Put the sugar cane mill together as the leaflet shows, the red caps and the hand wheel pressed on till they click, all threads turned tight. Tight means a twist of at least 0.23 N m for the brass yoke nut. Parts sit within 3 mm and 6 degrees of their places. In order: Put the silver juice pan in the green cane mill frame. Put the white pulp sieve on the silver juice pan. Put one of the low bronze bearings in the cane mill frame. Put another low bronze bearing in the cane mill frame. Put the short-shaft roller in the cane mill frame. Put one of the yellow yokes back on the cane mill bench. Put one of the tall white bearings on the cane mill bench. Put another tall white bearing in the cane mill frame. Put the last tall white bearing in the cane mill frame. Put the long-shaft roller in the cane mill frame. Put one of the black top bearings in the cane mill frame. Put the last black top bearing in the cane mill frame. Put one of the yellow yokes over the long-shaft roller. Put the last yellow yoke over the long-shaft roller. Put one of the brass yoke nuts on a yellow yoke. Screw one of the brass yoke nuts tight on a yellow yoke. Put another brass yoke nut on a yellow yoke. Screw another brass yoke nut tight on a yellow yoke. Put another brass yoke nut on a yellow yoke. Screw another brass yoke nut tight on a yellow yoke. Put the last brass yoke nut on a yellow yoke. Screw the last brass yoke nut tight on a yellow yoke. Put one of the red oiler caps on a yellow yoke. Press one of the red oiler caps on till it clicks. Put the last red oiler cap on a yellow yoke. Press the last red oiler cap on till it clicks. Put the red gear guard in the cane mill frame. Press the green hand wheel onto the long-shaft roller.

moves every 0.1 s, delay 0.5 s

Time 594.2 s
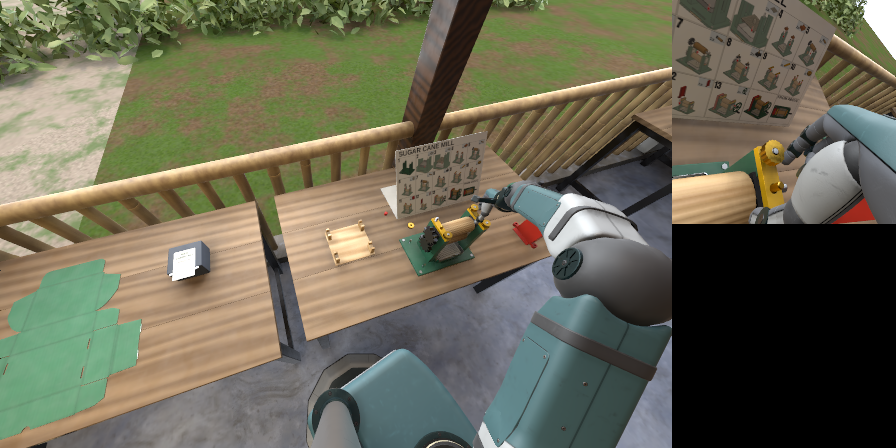C557 R623663364498600495546505589034t515513624i514580625m507544574e579565271 E560557

R492500502i501507501
R493500504499498500500i501508501
R493500505i500510501
R493501505i500512501
R494501506500499500500i500514500
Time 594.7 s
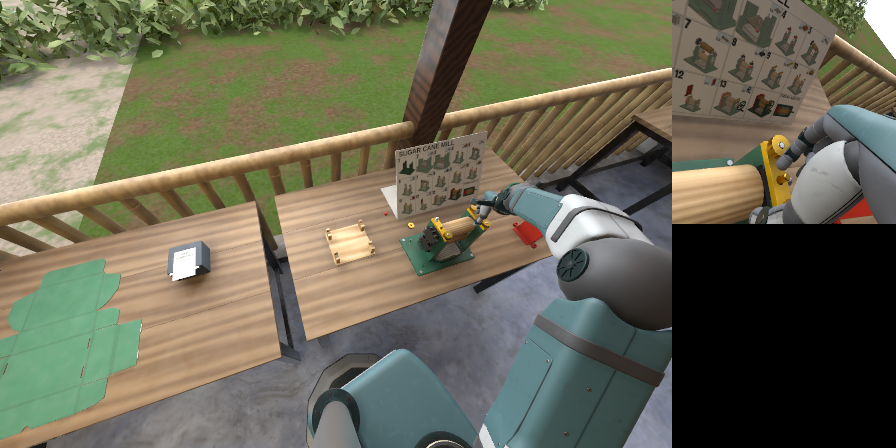C557 R621663362498600495545505589029t515513624i516571625m507544574e578562270 E560557

R496502507i500515500
R498502508500499500500i499516500
R499501509i499518500
R502501508i498520500
R505501506i497519500
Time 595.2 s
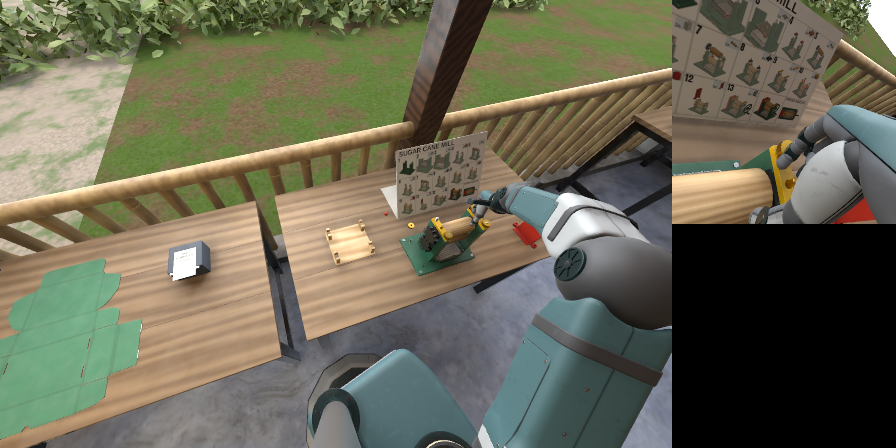C557 R618663362498600495544506590030t515513624i516572625m507544574e578562270 E560557

R506501504
R506500503i497503499
R506500501i500493500
R506500500500501500500i501489500
R506500499i501489501
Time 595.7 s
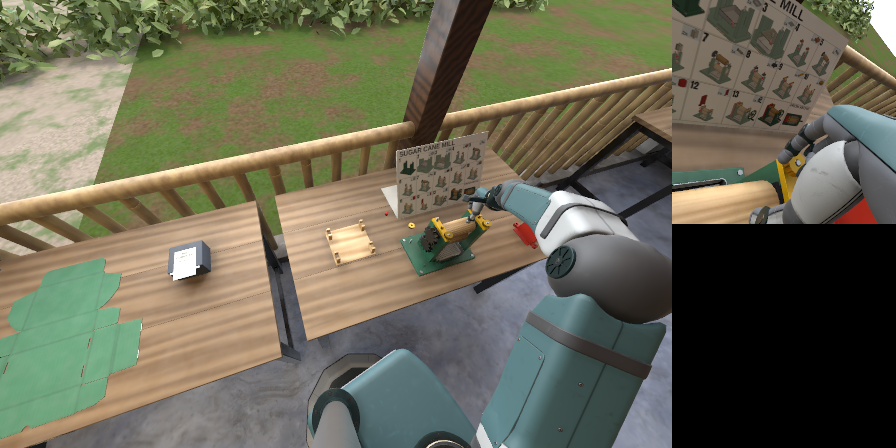C557 R617663365498600495542506590035t515513624i517583625m507544574e577564271 E560557

R506500498500501500500i500489501
R506500497i500489500
R505500495500501500500i500488500
R504500493i500488500
R504500492500501500500i500487500
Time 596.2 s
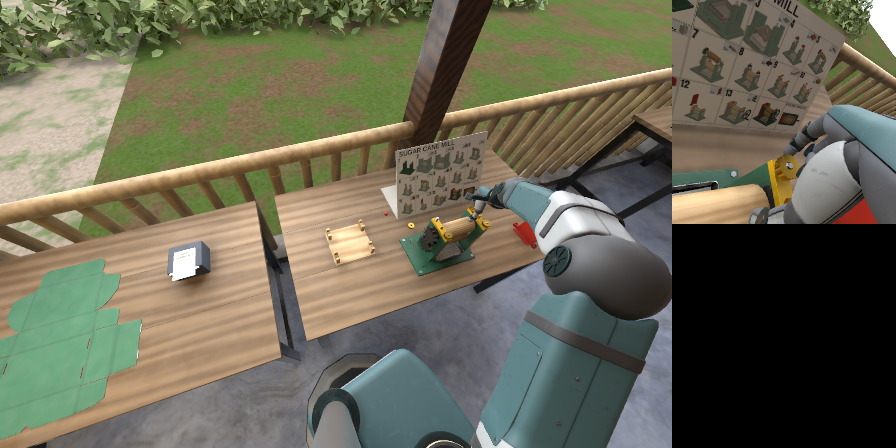C557 R619663367498600495543506590039t515512624i515590625m507544574e578566272 E560557

R503500492i500486499
R500500492i501486499
R497500493i502487499
R496500493
R495500495
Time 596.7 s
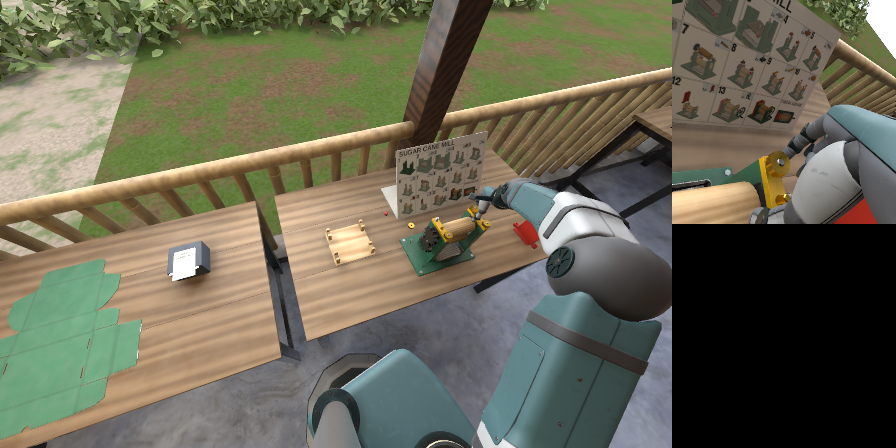C557 R622663366498600495544505589037t515513624i515586625m507544574e579566272 E560557

R493499497i502496500
R492500499i501500500
R492500499i501504501
R493500500i501506501
R493501502500499500500i501508501
